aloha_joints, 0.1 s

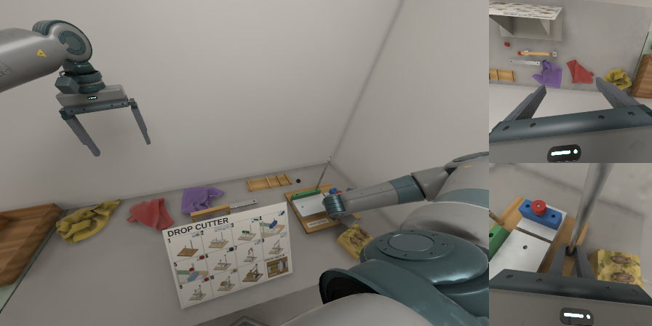R joints 40 86 -93 120 28 -80 -32, 301 -664 861, 3 -62 -78, -100 -5 0, 23. L joints 106 20 -87 74 -77 102 -124, 682 99 1285, 0 0 -100, 0 100 0, 128. Torso joints 836. Base. Camera 131 -42 1570, 68 -35 -64, -46 -89 0
[1.856, 0.346, -1.524, 1.289, -1.350, 1.780, -2.168, 1.00, 0.702, 1.498, -1.618, 2.094, 0.481, -1.388, -0.567, 0.18, 0.836, 0.000, 0.000, 0.000]

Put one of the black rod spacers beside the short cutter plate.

[1.856, 0.346, -1.524, 1.289, -1.350, 1.780, -2.168, 1.00, 0.702, 1.498, -1.618, 2.092, 0.482, -1.386, -0.568, 0.08, 0.836, 0.000, 0.000, 0.000]
